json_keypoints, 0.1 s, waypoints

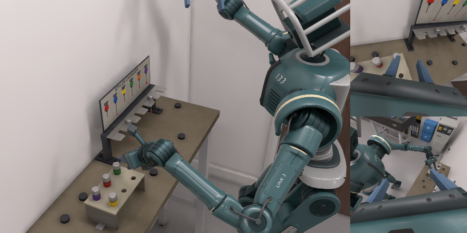R 377 -80 532, -21 77 -61, 89 41 21, 110. L 561 249 153, 57 -55 -61, -69 -73 0, 44. Base. Camera 285 1154 982, 12 -80 -59, -99 -15 1
{"right": {"points": [402.4, -172.5, 604.3, 319.6, -106.8, 517.9, 435.0, -53.7, 545.4]}, "left": {"points": [492.5, 314.9, 225.8, 539.3, 225.9, 152.8, 583.5, 272.4, 152.6]}, "base": [0.0, 0.0, 0.000]}

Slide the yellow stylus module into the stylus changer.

{"right": {"points": [402.6, -172.3, 603.6, 319.7, -106.8, 517.2, 435.2, -53.6, 544.6]}, "left": {"points": [494.5, 352.0, 227.6, 539.1, 262.5, 153.9, 584.0, 308.2, 153.5]}, "base": [-0.4, 0.2, 0.000]}
